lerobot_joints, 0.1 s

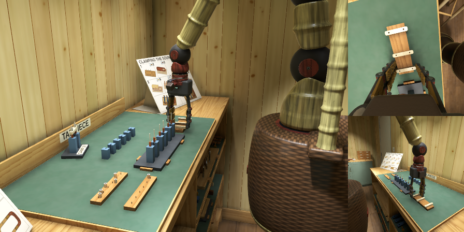R joints 8 9 39 101 0 31 82, 508 -67 50, 0 0 -100, -100 1 0, 60. Torso joints 267. Camera 16 1031 444, 41 -87 -29, -90 -43 0
{"j1.pos": 8.1, "j2.pos": 8.5, "j3.pos": 38.9, "j4.pos": 101.2, "j5.pos": 0.3, "j6.pos": 31.1, "j7.pos": 82.0, "grip.pos": 46, "t1.pos": 266.7}

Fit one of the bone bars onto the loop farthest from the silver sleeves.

{"j1.pos": 8.1, "j2.pos": 7.1, "j3.pos": 37.8, "j4.pos": 101.6, "j5.pos": 0.3, "j6.pos": 33.2, "j7.pos": 79.6, "grip.pos": 38, "t1.pos": 266.8}
